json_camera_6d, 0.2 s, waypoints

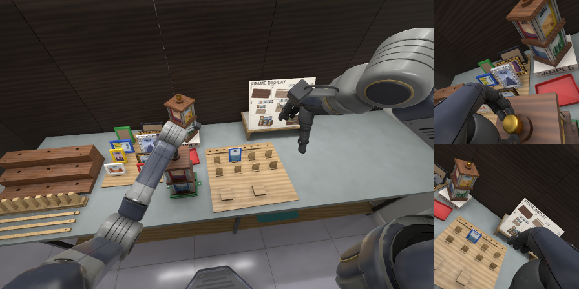R 192 -35 434, 0 66 75, -12 -74 66, 96, tips 15 -12 123, 21 106 124, 4 106 125, -13 107 122, -28 104 102. L -192 36 728, 0 67 75, 62 59 -52, 27, tips 15 -27 123, 25 -69 125, 7 -70 125, -10 -42 56, -22 -41 51. Base. Head -7 48. Camera 870, 0 -66 -75
{"right": {"position": [0.192, -0.035, 0.434], "rotation": [-0.993, 0.090, -0.082, -0.121, -0.743, 0.658], "gripper": 0.096, "thumb": [0.015, -0.012, 0.123], "index": [0.021, 0.106, 0.124], "middle": [0.004, 0.106, 0.125], "ring": [-0.013, 0.107, 0.122], "little": [-0.028, 0.104, 0.102]}, "left": {"position": [-0.192, 0.036, 0.728], "rotation": [0.787, -0.458, 0.414, 0.617, 0.588, -0.522], "gripper": 0.027, "thumb": [0.015, -0.027, 0.123], "index": [0.025, -0.069, 0.125], "middle": [0.007, -0.070, 0.125], "ring": [-0.010, -0.042, 0.056], "little": [-0.022, -0.041, 0.051]}, "base": [0.000, 0.000, 0.000], "head": [-0.121, 0.845]}

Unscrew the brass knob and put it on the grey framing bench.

{"right": {"position": [0.192, -0.035, 0.434], "rotation": [-0.993, 0.089, -0.082, -0.121, -0.743, 0.659], "gripper": 0.096, "thumb": [0.015, -0.012, 0.123], "index": [0.021, 0.106, 0.124], "middle": [0.004, 0.106, 0.125], "ring": [-0.013, 0.107, 0.122], "little": [-0.028, 0.104, 0.102]}, "left": {"position": [-0.192, 0.034, 0.728], "rotation": [0.985, -0.130, 0.112, 0.171, 0.737, -0.654], "gripper": 0.023, "thumb": [0.015, -0.031, 0.122], "index": [0.025, -0.069, 0.125], "middle": [0.007, -0.071, 0.125], "ring": [-0.010, -0.042, 0.056], "little": [-0.021, -0.041, 0.051]}, "base": [0.000, 0.000, -0.001], "head": [-0.121, 0.845]}
